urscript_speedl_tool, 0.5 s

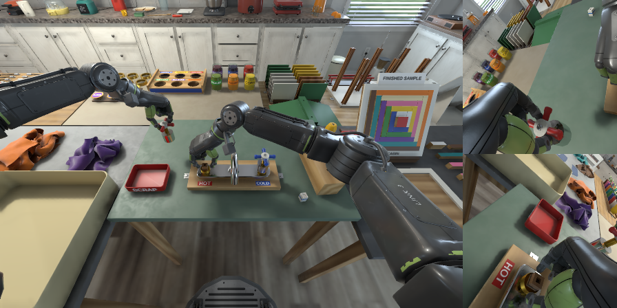R -90 484 381, 1 100 0, -100 1 -1, 20, tips 14 22 124, 15 71 125, 6 43 75, -10 40 66, -22 39 60. L -232 396 493, 0 100 1, -70 1 -71, 11, tips 15 -28 124, 15 -63 125, 7 -45 63, -10 -43 56, -22 -41 51. Base. Head 0 48. Camera 1390, 0 75 67, 100 0 0

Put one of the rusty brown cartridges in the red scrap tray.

speedl(in_tool([0.002, -0.002, -0.001, 0.00, 0.00, 0.00]), a=5) # right
rq_move(204) # right
set_thumb([0.001, 0.006, 0.000]) # right
set_index([0.000, -0.005, 0.000]) # right
set_middle([0.000, 0.000, 0.000]) # right
set_ring([0.000, 0.000, 0.000]) # right
set_little([0.000, 0.000, 0.000]) # right
speedl(in_tool([0.000, 0.000, 0.000, 0.00, 0.00, 0.00]), a=5) # left
rq_move(255) # left
set_thumb([0.000, 0.000, 0.000]) # left
set_index([0.000, 0.000, 0.000]) # left
set_middle([0.000, 0.000, 0.000]) # left
set_ring([0.000, 0.000, 0.000]) # left
set_little([0.000, 0.000, 0.000]) # left
set_base([0.000, 0.000, 0.000])
set_head([0.00, 0.00])
